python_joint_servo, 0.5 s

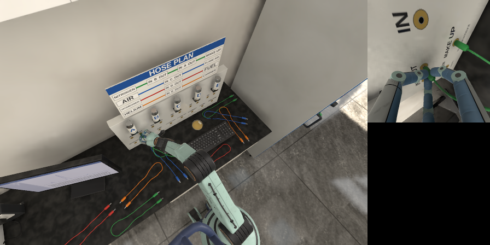R joints -7 37 100 143 28 66, 685 155 166, 78 38 -50, -63 45 -64, 8, tips 0 -9 142, 12 5 143, -12 5 143. Torso joints 268. Base. Camera 168 169 1216, 39 -26 -89, -54 -84 1
arm.servo_j([-0.114, 0.639, 1.742, 2.492, 0.488, 1.143])
arm.gripper.move(0.008)
arm.move_thumb(0.000, -0.009, 0.142)
arm.move_index(0.012, 0.005, 0.143)
arm.move_middle(-0.012, 0.005, 0.143)
torso.move(0.268)
base.move(0.000, 0.000, 0.000)

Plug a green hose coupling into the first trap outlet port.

arm.servo_j([-0.117, 0.609, 1.802, 2.533, 0.512, 1.101])
arm.gripper.move(0.010)
arm.move_thumb(0.000, -0.010, 0.142)
arm.move_index(0.013, 0.006, 0.143)
arm.move_middle(-0.014, 0.005, 0.143)
